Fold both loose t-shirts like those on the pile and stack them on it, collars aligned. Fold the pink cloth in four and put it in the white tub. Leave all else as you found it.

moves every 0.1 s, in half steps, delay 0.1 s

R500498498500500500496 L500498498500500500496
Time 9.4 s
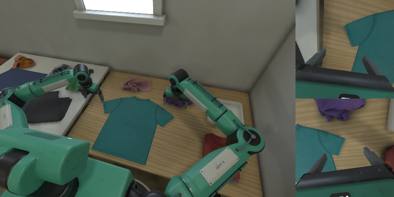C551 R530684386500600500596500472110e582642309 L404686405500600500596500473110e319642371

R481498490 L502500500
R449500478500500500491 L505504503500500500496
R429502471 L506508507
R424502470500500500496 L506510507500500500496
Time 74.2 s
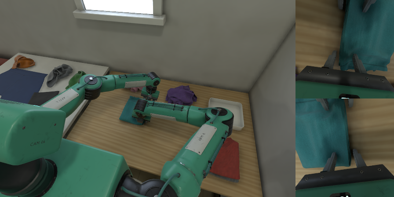C551 R479716382492597524596514476046e562636328 L487717413481597484406487531049e423631377

R496504499501500504495 L491504498501500506494
R494504500501500504500 L489504499501500506500
R494504500501502504494 L489504499501500506494
R494504500501500506500 L487504499502500508500
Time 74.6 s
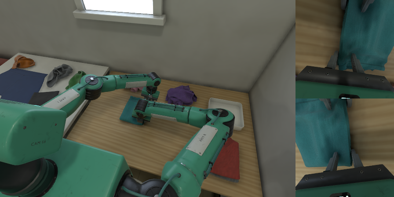C551 R478716383488596525595518476033e562637327 L487717414478596485406483531033e424631377

R494504500501500506495 L490504501502500508495
R494504500501500506500 L488504501502500508500
R492504502501500506494 L488504501501500506494
R492504500501500506500 L486506501502500508500
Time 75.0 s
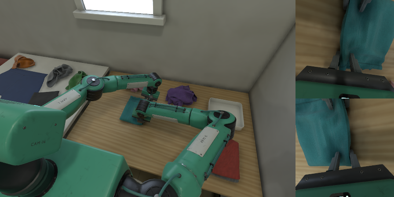C551 R477716383483595526594523476023e564638326 L485717414474595486407479530023e426631376

R492506500501500506494 L488504501502500508494
R492504500501500506500 L488506501502500508500
R494504500501500504491 L490504501501500506491
R492506500501500506491 L488504501501500506491
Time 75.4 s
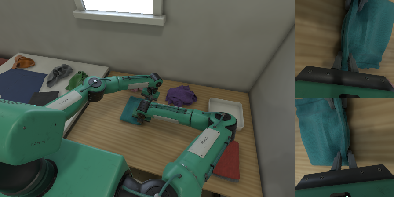C551 R476716383479594528593528476012e564639324 L484717414469594488408474530011e428631374

R492506500501500506494 L490506501501500506495
R495506497500500502494 L492504500501500504495
L493504498500500500495
hold
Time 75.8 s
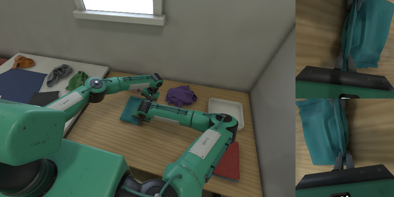C551 R475716384476593529592531476008e565640323 L483717415466593488409471530011e429632373

R497506497
hold
hold
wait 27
R497498497497500497500 L494494500500500498500
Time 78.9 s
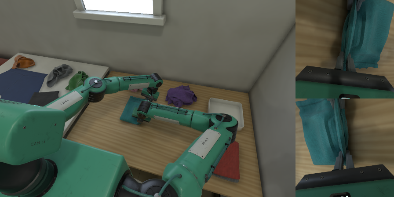C551 R475716384476593529592531476008e565640323 L483717415467593488409471530009e428632374

R495486497496500493500 L492484500499500494500
R491480498498500492500 L490478501498498492500
R491476498498500492500 L491474498498498492500
R493472498498500492500 L493470498499500494500
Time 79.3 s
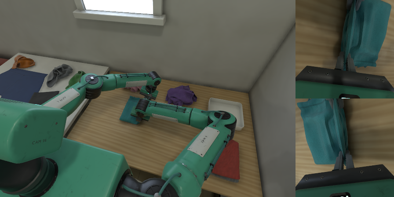C551 R474713384480594527593527476007e564638325 L482714415470595487408475529008e424629377

R494474500498500492500 L493472498499500494500
R494474500498500492500 L494472500498500492500
R494474500496500493500 L494474500498500492500
R494474500496500493500 L493474498499500494500
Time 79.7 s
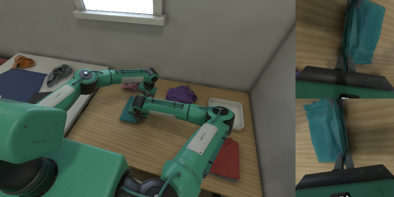C551 R473707384486596526595521475007e562635328 L481708415475596486407480530008e418625381

R494474500498500492500 L494472500499498494500
R494474500498500492500e484476518 L494472500498498492500e486484510
R494476500498500492500 L492474500498500492500
R494476500498502492500 L492474500499500494500
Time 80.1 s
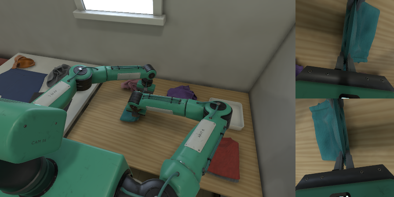C551 R472702384491597524596515475007e559631332 L480703415480597484406485530008e413621383

R493474498496502493500 L494474500499500494500
R494474500498500492500 L496474499498500492500
R494476500498500492500 L495476497498500492500
R496486499 L494484500
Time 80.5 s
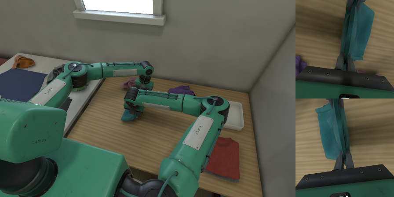C551 R471697384496597522596510474007e556627335 L480697416485597483405490530008e408618385

R500494498500500498500 L498492499
hold
R500498498
hold
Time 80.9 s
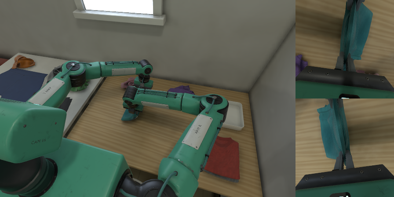C551 R471696384498598522596508474007e555625336 L479696416485597483405491530008e406617386

hold
hold
R498484499499500496500 L496484499499498496500
R496468499499498494500 L494468500499496494500
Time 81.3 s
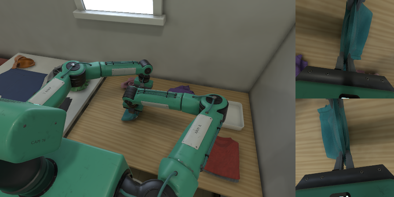C551 R471696384498598521596508474007e555625336 L479696416486597483405491530008e407617386

R494460500498498492500 L492460500498494492500e483478506
R495464497498498492500 L493462498498494492500e481482505
R498464499498500492500e495488505 L494462500498496492500e483488504
R498466500499500494500e490476509 L494466501496496493500e483492506
